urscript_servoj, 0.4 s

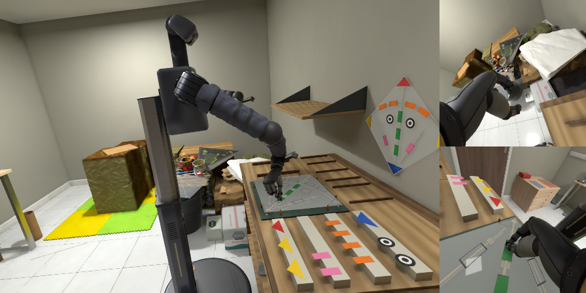R joints 55 12 -103 63 73 -104 -140, 402 -181 894, 9 -36 -93, -89 -45 9, 0, tips 16 42 125, 16 54 126, 6 44 71, -10 40 64, -21 39 58. L joints 70 77 -84 122 53 -108 134, 400 441 1143, 0 0 -100, 0 -100 0, 33, tips 15 -23 125, 24 -71 126, 6 -71 125, -10 -40 66, -21 -39 59. Torso joints 921. Base. Camera 19 -1043 1427, 15 95 -27, 98 -18 -11
servoj([0.9553, 0.2089, -1.7946, 1.1039, 1.2796, -1.8216, -2.4364]) # right
rq_move(255) # right
set_thumb([0.016, 0.042, 0.125]) # right
set_index([0.016, 0.054, 0.126]) # right
set_middle([0.006, 0.044, 0.071]) # right
set_ring([-0.010, 0.040, 0.064]) # right
set_little([-0.021, 0.039, 0.058]) # right
servoj([1.2136, 1.3422, -1.4594, 2.1368, 0.9208, -1.8815, 2.3424]) # left
rq_move(168) # left
set_thumb([0.015, -0.023, 0.125]) # left
set_index([0.024, -0.071, 0.126]) # left
set_middle([0.006, -0.071, 0.125]) # left
set_ring([-0.010, -0.040, 0.066]) # left
set_little([-0.021, -0.039, 0.059]) # left
set_torso([0.921])
set_base([0.000, 0.000, 0.0000])

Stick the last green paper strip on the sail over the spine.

servoj([0.9453, 0.2377, -1.7983, 1.1554, 1.2724, -1.8135, -2.4065]) # right
set_thumb([0.015, 0.036, 0.125]) # right
set_index([0.015, 0.060, 0.126]) # right
set_middle([0.006, 0.044, 0.072]) # right
servoj([1.2146, 1.3433, -1.4587, 2.1409, 0.9217, -1.8843, 2.3445]) # left
set_index([0.024, -0.070, 0.126]) # left
set_middle([0.006, -0.070, 0.125]) # left
set_base([0.000, 0.000, -0.0001])
